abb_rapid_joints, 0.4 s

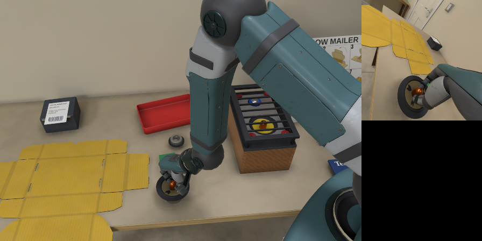R joints 1 55 125 -37 0, 508 10 60, 0 0 -100, 100 -1 0, 7, tips 15 31 124, 15 62 125, 6 44 68. Torso joints 795. Base. Camera 110 386 839, 49 -53 -69, -75 -66 -3
MoveAbsJ [0.7,54.7,125.5,-36.9,0.0], vmax, fine, tool0;
g_MoveTo 7.2;
Set_thumb [15.1,30.7,124.0];
Set_index [15.5,61.8,124.7];
Set_middle [6.4,43.8,68.3];
Set_torso [794.8];
Set_base [0.0,0.0,0.0];

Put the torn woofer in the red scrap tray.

MoveAbsJ [0.7,51.3,127.3,-35.5,0.0], vmax, fine, tool0;
g_MoveTo 0.0;
Set_thumb [17.1,46.6,119.1];
Set_index [18.4,46.9,119.7];
Set_middle [6.5,43.9,64.4];
Set_base [-0.1,0.0,0.0];
